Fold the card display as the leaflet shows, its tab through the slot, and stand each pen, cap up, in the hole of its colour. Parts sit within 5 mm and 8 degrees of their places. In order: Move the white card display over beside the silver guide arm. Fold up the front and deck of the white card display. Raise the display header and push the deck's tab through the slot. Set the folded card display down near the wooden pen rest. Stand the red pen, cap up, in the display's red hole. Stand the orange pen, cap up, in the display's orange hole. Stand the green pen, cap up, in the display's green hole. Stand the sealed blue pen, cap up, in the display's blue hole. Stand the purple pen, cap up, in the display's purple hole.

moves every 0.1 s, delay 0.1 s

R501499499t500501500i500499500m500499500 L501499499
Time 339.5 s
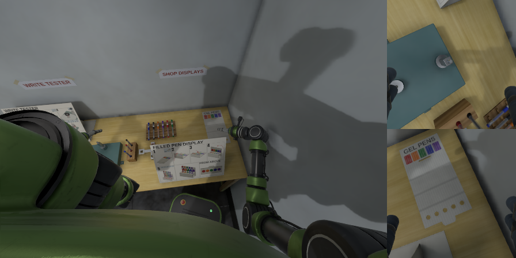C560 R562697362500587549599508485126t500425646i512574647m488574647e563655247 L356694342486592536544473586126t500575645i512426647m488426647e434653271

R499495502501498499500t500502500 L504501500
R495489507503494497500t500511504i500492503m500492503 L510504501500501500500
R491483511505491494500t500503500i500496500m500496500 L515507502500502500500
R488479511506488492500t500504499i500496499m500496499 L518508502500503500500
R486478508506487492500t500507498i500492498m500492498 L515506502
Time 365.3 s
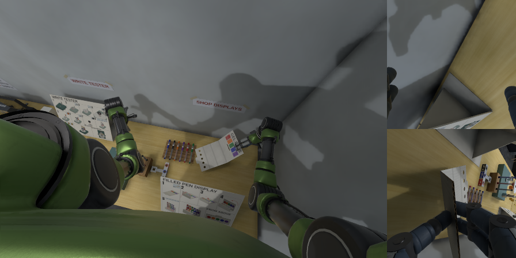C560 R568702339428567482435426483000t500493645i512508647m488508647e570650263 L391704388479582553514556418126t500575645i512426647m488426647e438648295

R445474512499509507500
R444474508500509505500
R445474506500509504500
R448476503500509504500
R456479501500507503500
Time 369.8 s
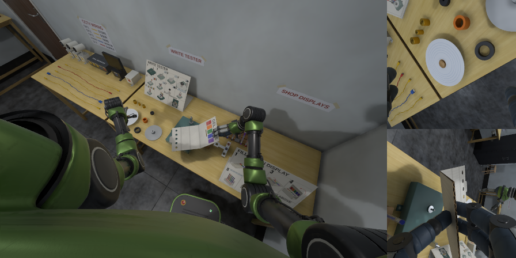C560 R534680348416554496446416495000t500493645i512508647m488508647e564650264 L391704388479582553514556418126t500575645i512426647m488426647e438648295

hold
hold
R498506493500495497500 L508503494500495499500
R494513487501489493500 L515507487499489497500
R491519482501484490500 L522512480499483495500
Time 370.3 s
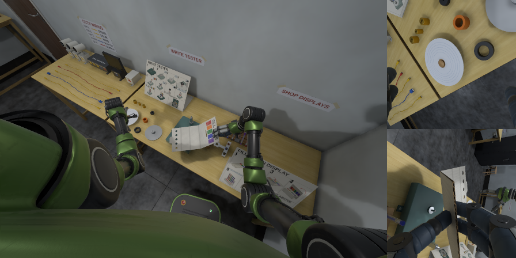C560 R533682346418557492444418493000t500493645i512508647m488508647e563650263 L393705387477583551519555419126t500575645i512426647m488426647e439649294

R491520481502481489500 L526514477499479494500
R493520483502480488500 L529516476499477494500
R494519485503480488500 L530516476498477494500
R496518489504480489500 L530515476498477494500
R497517491504479490500 L529515475498477493500
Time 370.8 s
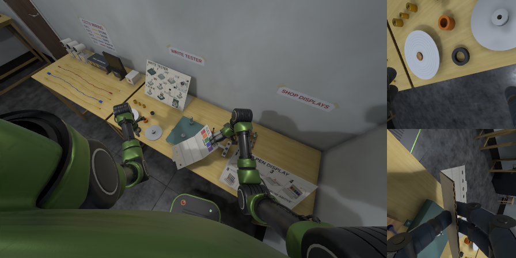C560 R530691340434570473436428472000t500493645i512508647m488508647e559651264 L404712378469586541548551429126t500575645i512426647m488426647e444652287

R498516493505479490500 L530514475498477493500
R499515496505478491500 L529512475497477493500
R500514498506478492500 L529510475497478493500
R502514501506478492500 L529509474496478493500
R504514503506479493500 L529509474496478492500
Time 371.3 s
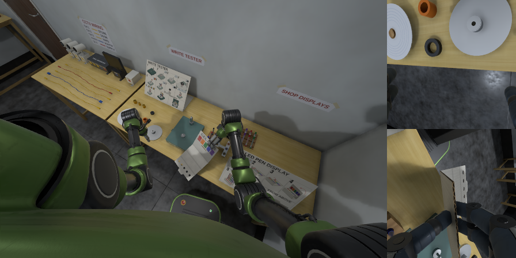C560 R530698338454580461440440447000t500493645i512508647m488508647e557650265 L416718367467591526574542448126t500575645i512426647m488426647e448654279

R505515505506478494500 L529508474496477492500
R507519508506478495500 L529507474496477492500
R509523510506478495500 L529506474495478492500
R512532514506478496500 L529505474495478492500
R514540516506479497500 L528505473495478492500
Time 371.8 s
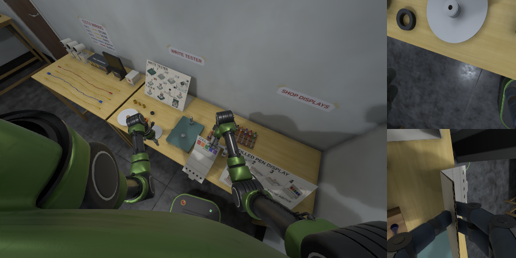C560 R533705341472585456454448428000t500493645i512508647m488508647e555649267 L428721357471595511590532470126t500575645i512426647m488426647e451655274

R514548515505483498500 L528505474495478492500
R512552513504487498500 L528505473495478492500
R509550510503492499500 L528504474495478492500
R506545506502495499500 L527504474495478492500
R504537503502498500500 L525504476495480493500
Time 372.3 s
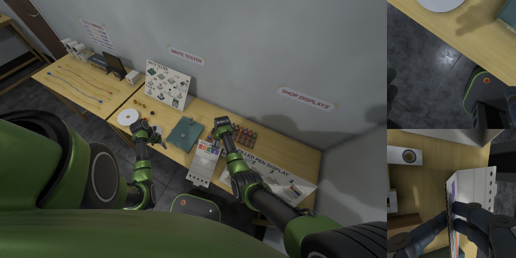C560 R538728348485588455470453417000t500493645i512508646m488507646e554645276 L441723345482598495598518502126t500575645i512426647m488426647e453656264

R503530502t500505498i500493497m500494498 L522503479496483494500
R502520500t500502499i500498499m500498499 L515502486497489496500
Rt500500499i500501500m500501500 L508501493499494498500
Rt500499499i500503500m500502500 L502500497
Rt500498499i500504500m500504500
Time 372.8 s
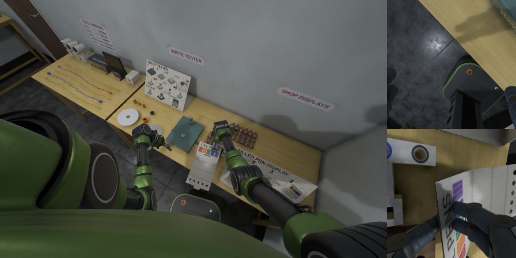C560 R539736348485589456471454416001t500490646i512508646m488508646e554643280 L447725340488599488598514518126t500575645i512426647m488426647e454656260

Rt500497500i500505500m500505500
Rt500488500i500511500m500512500
R500499499t500490500i500509500m500509500
R500499499500499500500t500493500
hold
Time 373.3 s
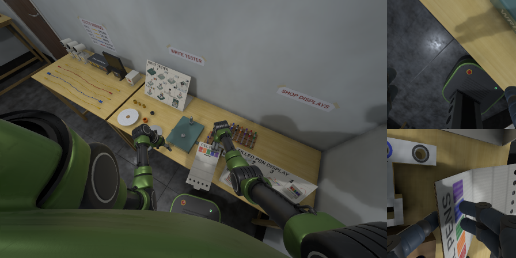C560 R539736348485589456471454416022t500480646i512519646m488518646e554643279 L447725340489599488597513518126t500575645i512426647m488426647e454656259

hold
hold
R505492508500501500500 L512503492499496498500
R508485516m500501500 L524507485498491497500
R510478521502502500500 L538511477496485494500
R507476516504503499500t500498500i500502500m500502500 L546513472495482493500
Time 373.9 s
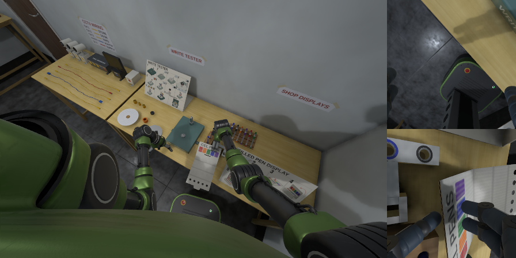C560 R540734351485589456471454416024t500479646i512520646m488520646e554642281 L450726338491599487597512521126t500575645i512426647m488426647e455655257

R497476500509503496500 L550515469495480492500
R485476483515503494500m500502500 L549515469495480492500
R474482462518504493500t500498500i500502500m500502500 L548514469495480492500
R467490449519504494500 L549514468495480492500
R464500440519503494500t500497500i500503500m500503500 L549516468495479492500
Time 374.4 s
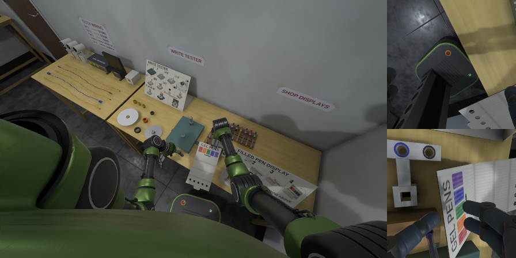C560 R536724348489596473464471411029t500476646i512522646m488522646e554651261 L472732325507597478587505549126t500575645i512426647m488426647e453654244

R464508438518502495500t500498500i500502500m500502500 L548517469494478491500
R465514437517502496500t500498500i500503500m500503500 L542519473494479491500
R467517438516502497500 L535519478495480492500
R468519437515501498500t500498500i500502500m500502500 L523522484496484494500
R469520437515501498500 L512525491
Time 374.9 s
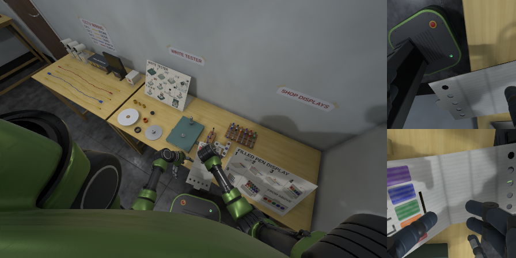C560 R523728327495600497460495408035t500474646i512526646m488526646e559656238 L489739315524594475571501571126t500575645i512426647m488426647e449652239

R470522437516501498500t500497500i500502500m500502500 L505521496
R471524437517501498500t500498500
R473527439518500499500t500497500i500503500m500503500
R475531441519500499500t500499500i500502500m500502500
R481535451521499500500t500497500i500503500m500503500
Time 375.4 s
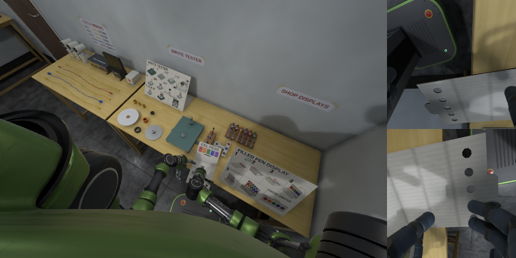C560 R510738301500598521459519411041t500470646i512528647m488528646e570655228 L493746313528593475564500576126t500575645i512426647m488426647e448653240

R487538465523499499500t500499500i500502500
R494533484521499500500t500497500i500502500m500503500
R500524501516499500500i500502500m500502500
R505514515510500500500
R508508523 L500500499
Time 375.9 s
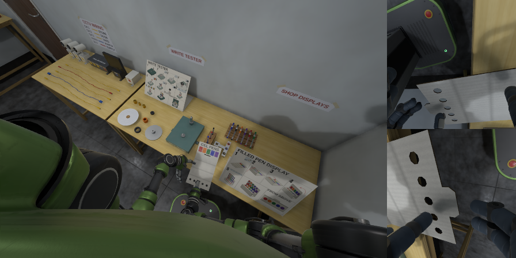C560 R506752289500586551461547421047t500467646i512531647m488532646e562656234 L493746313528593476564500576126t500575645i512426647m488426647e449653240

R508504520501500500500
R506501512
hold
hold
hold
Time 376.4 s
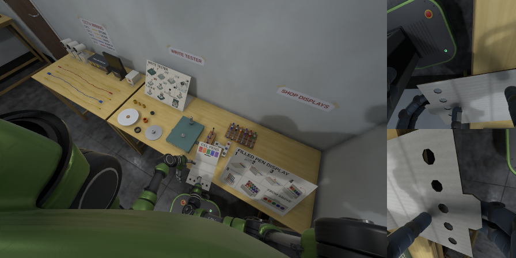C560 R508753296500585553461549422048t500467646i512532647m488532646e561656234 L493746313528593476564500576126t500575645i512426647m488426647e448653240

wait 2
L500500500
R499500500 L500500501
hold
L500500500
hold
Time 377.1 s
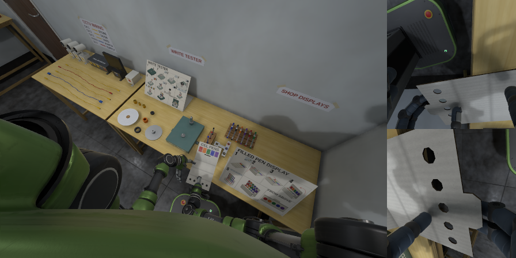C560 R508753296500585553461549422048t500467646i512532647m488532646e561656234 L493747313528593476565500576126t500575645i512426647m488426647e449653240

hold
R500499500 L500508499
R500497501t500496500i500504500m500504500 L500516498
R502488505500501500500 L498519496
R505477510500502500500 L496517494
R507461516500503498500t500494500i500506500m500506500 L496510494
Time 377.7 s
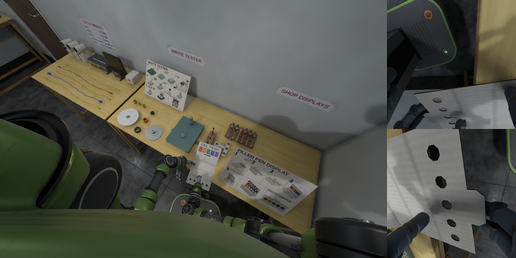C560 R508751297500585553460548422054t500464646i512535647m488535646e562656234 L492751313529593475565500576126t500576645i512426647m488426647e449653242

R510448522499503496500t500496500i500504500m500504500
R511442531498503494500t500492500i500509500m500509500 Lt500496502
R514444539498503494500t500496500i500505500m500505500 Lt500494503
R517452548498503493500t500491500i500509500m500510500 L499504499t500493503
R519461554498503493500t500495500i500504500m500505500 Lt500492504
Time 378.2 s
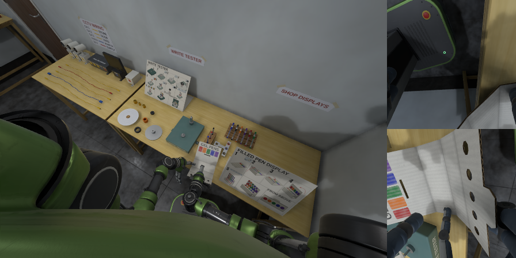C560 R513728311509586550460549422074t500455646i512545647m488548647e569655229 L491752312530593477565498576126t500580643i512426647m488426647e449653241

R521475556496503494500t500491500i500509500m500510500 Lt500491504
R521489554493503495500t500495500m500506500 Lt500491504
R517502542491503496500t500491500i500511500m500511499 Lt500490504
R512510530491503497500t500494500 Lt500489504
R509513519492502499500t500491500i500511499m500511499
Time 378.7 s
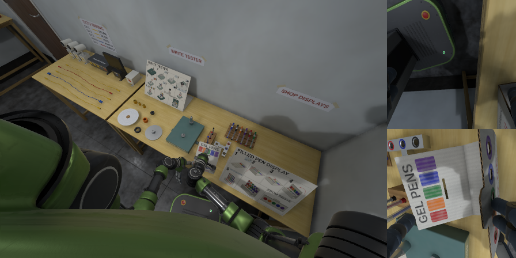C560 R521724330517590540460543419100t500444646i512560647m488562646e561656234 L492752312530593478565497576126t500578644i512426647m488426647e449653241

R509512514493502501500i500508499 L499504497t500489504
R509510513493502503500t500492499i500508499m500508499 L500500499
R509509514494502503500t500494500i500505500m500506500 L500496503t500489504
R509511514494501503500t500492500i500506500m500507500 L491489511t500489504
R509513512494500503500t500495500i500503501m500503501 L481483521t500491504
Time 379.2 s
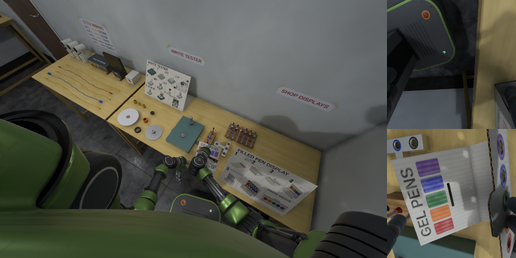C560 R524728336514595528457532416126t500432646i512574645m488577644e557655239 L491751314529593476565499576126t500571647i512426647m488426647e450653242

R507511511494500503500t500492500i500504501m500503501 L484480537497504500500
R506509509494500503500i500499502m500501502 L493479550497508498500t500502500
R504507506m500500502 L504481559496512498500t500507497
R502505504m500496502 L509481562496513497500t500508497
Rm500495502 L514482562497513497500
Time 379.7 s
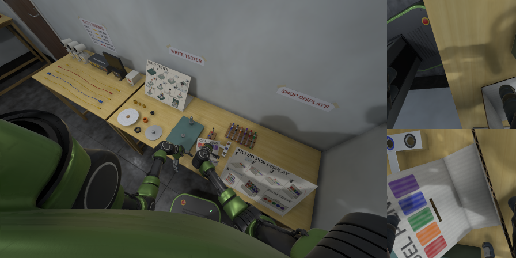C560 R526732340511597521456524413126t500424646i512575647m488579646e555655242 L489743333528591469573501569126t500572647i512426647m488426647e454656261

Ri500499500m500495501 L517482559498513497500
L521482556499512498500
Rm500498500 L524484551500511498500
L527490536500508498500
L529497517500505499500
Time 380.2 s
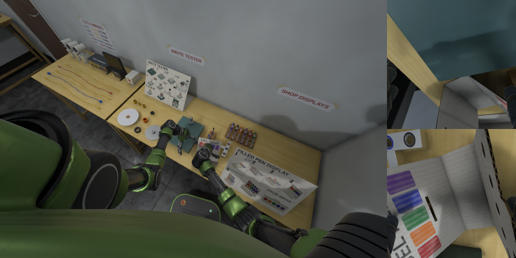C560 R526732339511597522456524414126t500424646i512574647m488574647e555655242 L496737355526589463583499556126t500575646i512426647m488426647e456653284

L526501498
L520499485501501499500
L508491473503498496500
L499482467505495492500
L494481467507494489500t500500499
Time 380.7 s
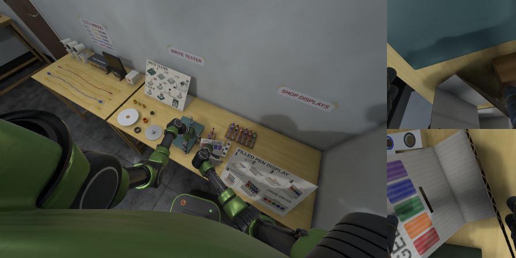C560 R526732339511597522456524414126t500424646i512574647m488575646e555655242 L504734351529589465583495555126t500575646i512426647m488426647e457653282

Rt500501500 L494485471507494489500
R500502500 L496489474507494489500
L496492479507494489500
L498494484
Rt500502500i500497501 Lt500499501
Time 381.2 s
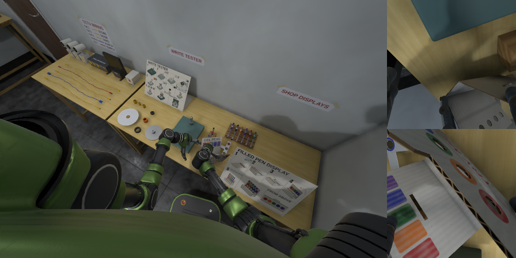C560 R527732339512597522456525414126t500424645i512577645m488574647e556655242 L502730342545586477575478562126t500576644i512426647m488426647e454656264

Ri500496502
Rt500502501i500496502
Rt500502501i500496502 Lt500499501
Ri500495502
hold
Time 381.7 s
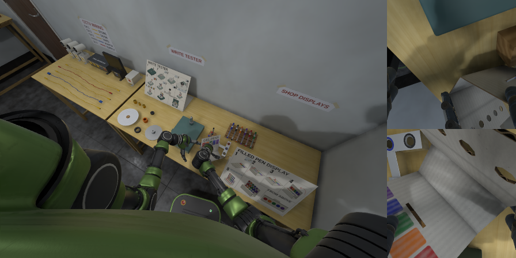C560 R527732339511597522456525414126t500425645i512576646m488574647e555655242 L502729341546586477575476562126t500576645i512426647m488426647e454656262

Ri500494502
R498500499 L499501497t500498501
R495501498500500499500i500494502 L496502496500501499500
R492503497501500498500i500494502 L493504495
R489503496501500497500t500501501 L490505495501501499500
R488504495502501496500 L489506495501502499500
R487505495502501495500 L487507495501502498500
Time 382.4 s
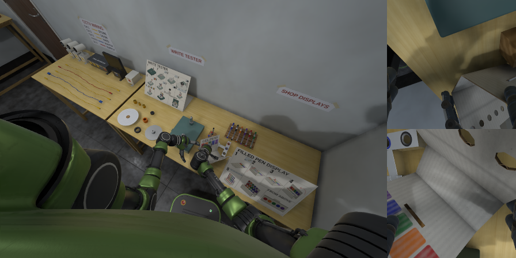C560 R524733338514596523456527414126t500426646i512572647m488574647e554655243 L500730340547585477575475562126t500575646i512426647m488426647e454656261

R487506493502502494500t500499500i500501500 L486507495501503498500t500500499
R486506493502503494500i500504499 L486508496501503498500t500501499
R486506493502504495500t500499499 L486507497501504499500
R486506493502505495500 L486508497501505499500
R487505494502506495500 L487507499501506499500
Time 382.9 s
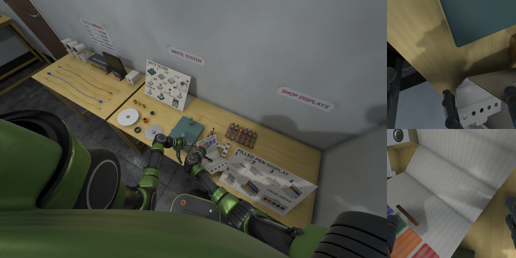C560 R518736336523594525455533417126t500425646i512573647m488574647e548654248 L494734338548584476577472558126t500575645i512426647m488426647e454656263

R488505494501506495500 L488507499500507499500
R489504494501507495500 L490506500500507499500
R491504495501507496500 L492505501500507499500
R492503495501507496500 L493505501500507499500
R494503496501507497500 L495504502501507499500
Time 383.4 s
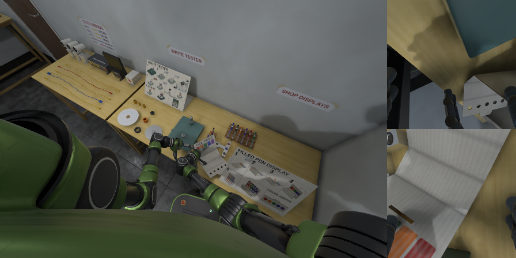C560 R514738334531592525451538422126t500425645i512574647m488574647e542652253 L490737338548584472581471551126t500575645i512426647m488426647e454655268

R495502496501507498500 L496503502501507499500
R497501496500506498500 L498502502500506500500
R498500497500504499500 L499501501500505500500
R499500498
hold
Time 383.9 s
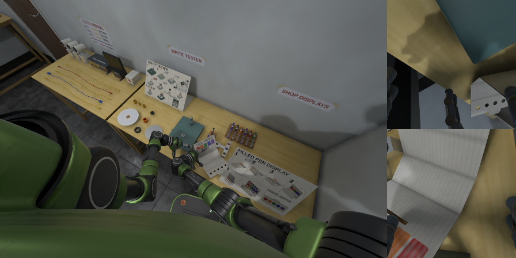C560 R512739333537590522445540427126t500425645i512574647m488574647e535649257 L488738339546583468585470543126t500575645i512426647m488426647e453655274

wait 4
R501500499
hold
hold
hold
R503487498497497501500
R504475497493494502500t500505500i500496499m500496500
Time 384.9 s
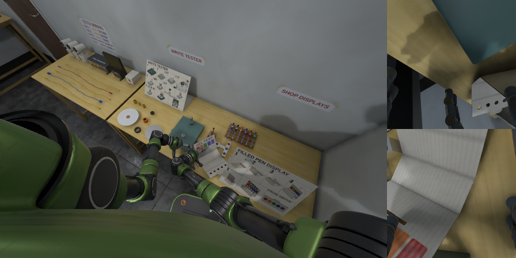C560 R512739333537590522445540427126t500425645i512574647m488574647e536649257 L488738339545583468585469542126t500575645i512426647m488426647e453655274

R508461496489490503500t500513500i500488499m500488500
R511453495487488504500t500512500 L501499498
R517451496486486504500t500512500i500489500m500490500
R523452497486485504500t500512500i500488500m500489500
R527455499486484504500t500512500i500488500m500489500
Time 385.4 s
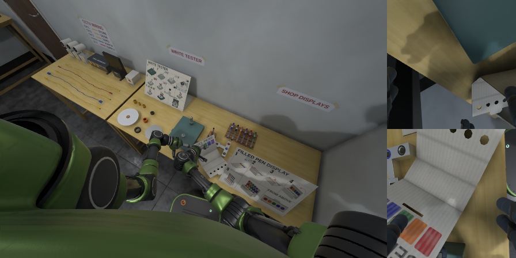C560 R516723331529595511456524414103t500440646i512559647m488561647e549654247 L488738339545583468585469542126t500575645i512426647m488426647e453655274

R529457499486485504500t500512500i500488500m500489500
R527462499487486504500t500512500i500488500m500489500
R524469499489489503500t500512500i500488500m500489500
R515480499493492502500t500512500i500488500m500489500
R508490499t500512500i500488500m500489500
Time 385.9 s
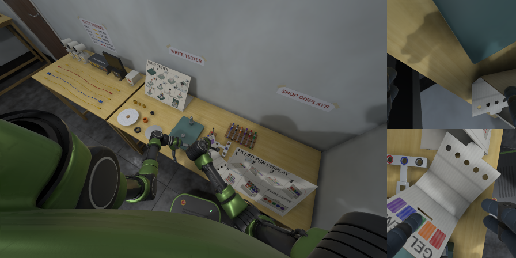C560 R526708331523597499472506404070t500457646i512542647m488545647e555655242 L488738339545583468585469542126t500575645i512426647m488426647e453655274

Rt500512500i500488500m500488500
Rt500512500i500488500m500488500
Rt500511500i500488500m500487500
Rt500506500i500495500m500488500
Rt500504500i500495500m500494500
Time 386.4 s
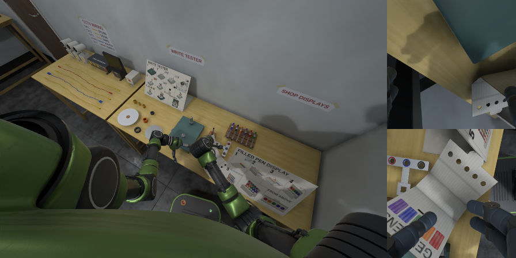C560 R528705331522597497475502403031t500476646i512523647m488526647e556655242 L488738339545583468585469542126t500575645i512426647m488426647e453655274

Rt500503499i500498499m500498499
Rt500501500i500498500m500498500 B501498504
Rm500498500 B504493515
B507486530
Ri500499500 B511479545
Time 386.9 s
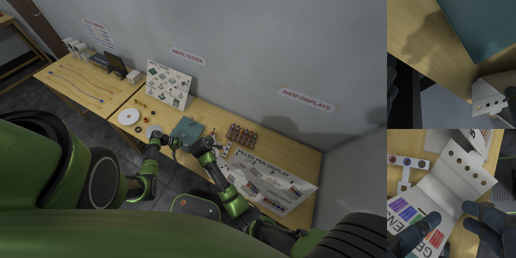C560 R528705331523597497475503403025t500479646i512521647m488520647e558655243 L488738339546583468585469542126t500575645i512426647m488426647e454655274

B515473558
B518469566
B519468570
B518468570
B517470566
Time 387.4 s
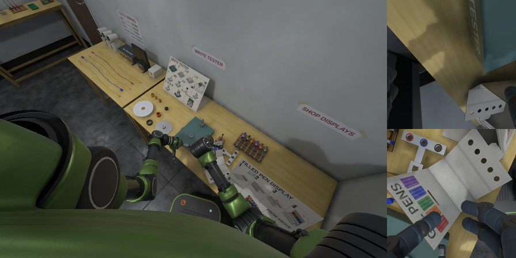C560 R528705331522597497475502403024t500479646i512520647m488520647e555655242 L488738339545583468586470542126t500575645i512426647m488426647e452655275

B515474557
B512480546
B508486532
B504493516
hold
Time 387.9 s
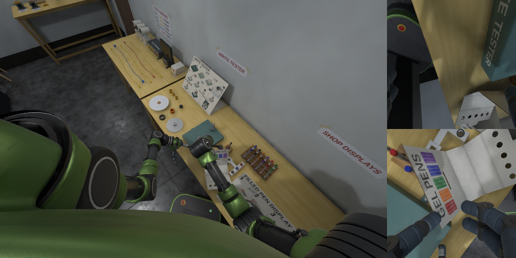C560 R527705331522597497475502403024t500479646i512520647m488520647e555655241 L487738339545583468586470542126t500575645i512426647m488426647e452655274

hold
hold
hold
hold
hold
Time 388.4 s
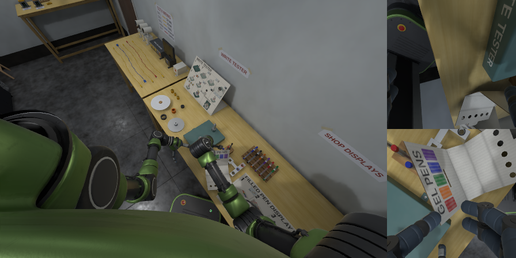C560 R528705331522597497475503403024t500479646i512520647m488520647e556655242 L488738339546583468585469542126t500575645i512426647m488426647e453655274

hold
hold
hold
R499503502497497501500 L502499487500500504500
R499507507493494502500 L505499475500500508500
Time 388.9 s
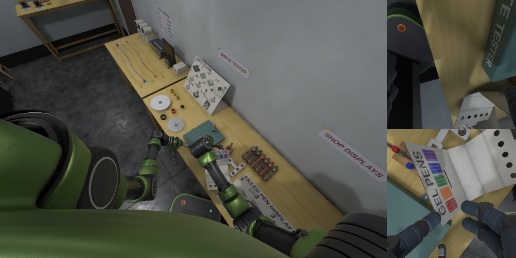C560 R528705331522597497475502403024t500479646i512520647m488520647e556655242 L488738339545583468585469542126t500575645i512426647m488426647e453655274

R498511512490490503500 L508499461499500512500
R497513514487487504500 L510499455499500514500
R497514516486486505500 L510499451499500516500
R496515516485485505500 L510499451499499516500
R497516515486486505500 L509499454499499515500
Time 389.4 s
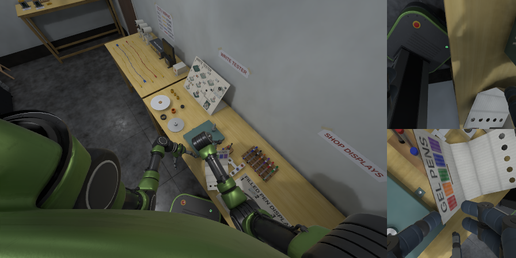C560 R526710336520597485489487401024t500479646i512520647m488520647e553654249 L490738325531589467589485542126t500575645i512426647m488426647e453655257

R497518513487487504500 L508499460499499512500
R500520504491491503500 L505500474500500508500
R503523496 L503500487
R505524489
R505523487 L501499498
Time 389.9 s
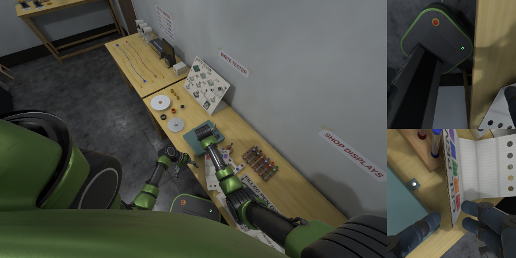C560 R526719339518594472506470405024t500479646i512520647m488520647e550652258 L493738310516593467590500543126t500575645i512426647m488426647e449654244

R504516489
hold
hold
R500500499500500500500t500505500i500496500m500495500
Ri500495500m500494500
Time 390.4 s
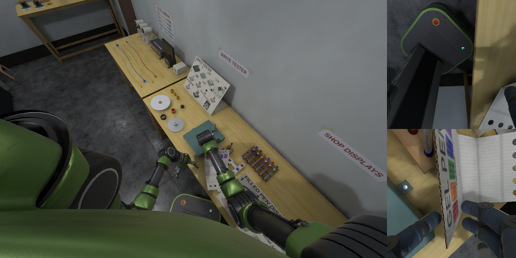C560 R527724336518594472506470405024t500479646i512520647m488520647e551652256 L493738310516593466590500543126t500575645i512426647m488426647e449654244

Rt500506500i500495500m500494500
Rt500506500i500495500m500494500
Rt500506500i500495500m500494500
Rt500506500i500495500m500494500
Rt500506500i500495500m500494500
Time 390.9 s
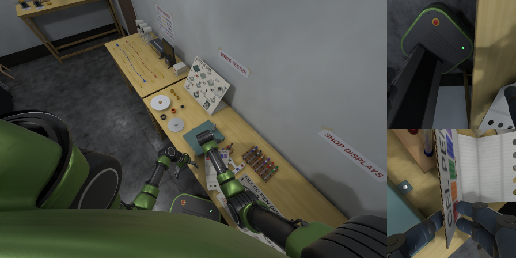C560 R527724336518594472506470405007t500488646i512513647m488511647e551652256 L493738310516593466590500543126t500575645i512426647m488426647e449654244

Rt500506500i500495500m500494500
R500498499t500501500i500495500m500499500
R497495498504503500500t500502499i500499500m500497499
R494491497508507500500t500506497i500498499m500494497
R489489497512511500500t500509496i500496498m500492497
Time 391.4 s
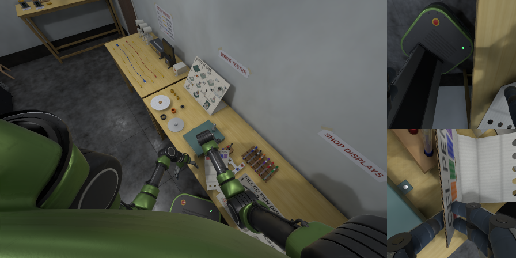C560 R526724336518595473505472404000t500491646i512508647m488508648e551653254 L493738310516593466590500543126t500575645i512426647m488426647e449654244

R487489499513514500500t500511495i500494497m500491496
R485493504512517499500
R487499510508519499500t500509496
R493505514502520500500
R502511515497520501500
